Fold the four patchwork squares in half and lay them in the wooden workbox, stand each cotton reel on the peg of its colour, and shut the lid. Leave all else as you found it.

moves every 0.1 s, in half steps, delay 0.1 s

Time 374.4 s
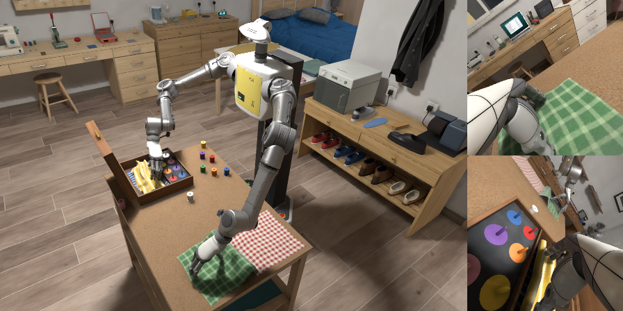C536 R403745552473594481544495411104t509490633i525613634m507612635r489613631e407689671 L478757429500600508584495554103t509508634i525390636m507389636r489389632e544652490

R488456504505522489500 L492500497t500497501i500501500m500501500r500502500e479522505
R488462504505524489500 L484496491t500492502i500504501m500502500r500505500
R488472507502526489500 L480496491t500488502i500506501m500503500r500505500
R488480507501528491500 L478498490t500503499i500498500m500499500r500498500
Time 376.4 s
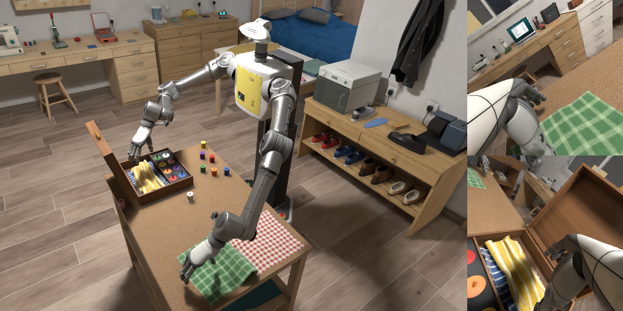C536 R392728559497600498454496411104t509490633i525613634m507612635r489613631e408693671 L471750419496600507584500554103t509508633i525390636m507389636r489389632e543662491

R492498512496528495500 L540476484
R492500512496526495500 L539482486501500503500
R492500512496526495500 L535482485
R489498512496528495500 L528486488
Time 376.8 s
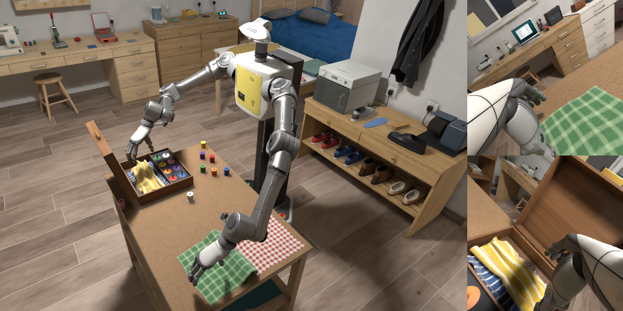C536 R390728561501600495435497424104t509490633i525613634m507612635r488613631e410695671 L480745414493600507584502555103t509508633i525390636m507389636r489389632e549661490

R492498512496528495500 L523488487
R492498512498524496500 L523492487
R494498508497520498500 L520492489
R497500508497514498500 L512494496
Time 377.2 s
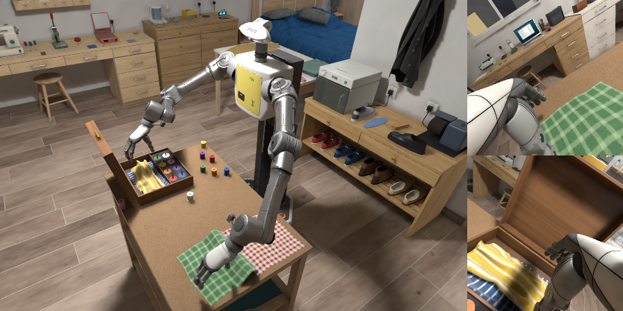C536 R388728563504600492422498437104t509490633i525613634m507612635r488613631e411698670 L485743410493599507584502555103t509508633i525390636m507389636r489389632e550663490

R498500506498510499500
R498498506
hold
hold
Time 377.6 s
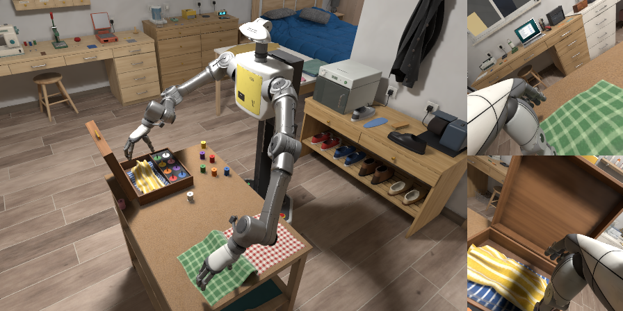C536 R388728563504599490417498445104t509490633i525613634m507612635r489613631e412700670 L487743409493599507584502555103t509508633i525390636m507389636r489389632e550664490

hold
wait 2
L502494508
hold
hold
